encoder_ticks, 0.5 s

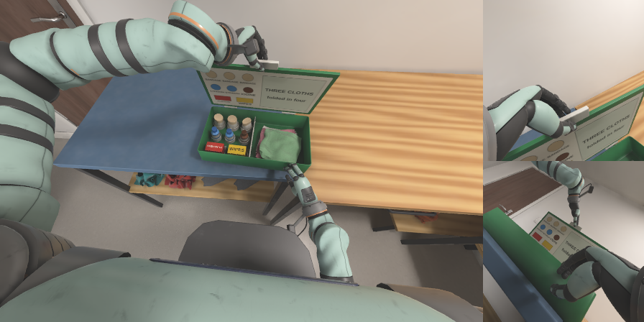R joints -29 3 -16 129 92 -21 -84, 352 -113 862, 76 34 -56, 51 23 83, 20, tips 13 23 104, 18 55 105, 3 56 105. L joints 88 55 -64 118 60 -68 118, 531 0 1106, 24 -55 -80, -95 6 -32, 14, tips 13 -26 105, 17 -52 105, 4 -52 105. Torso joints 236. Base. Head 6 54. Camera 130 8 1341, 46 6 -88, 10 -99 -1
1718,2077,1871,3514,3091,1813,1090,20,13,23,104,18,55,105,3,56,105,3052,2673,1323,3391,2732,1274,3388,14,13,-26,105,17,-52,105,4,-52,105,236,0,0,2048,2114,2667

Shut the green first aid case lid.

1743,2261,1925,3562,3101,1778,1273,20,13,23,104,18,56,105,3,57,106,2970,2681,1323,3548,2557,1172,3510,14,13,-26,105,17,-52,105,4,-53,105,236,0,0,2048,2114,2667
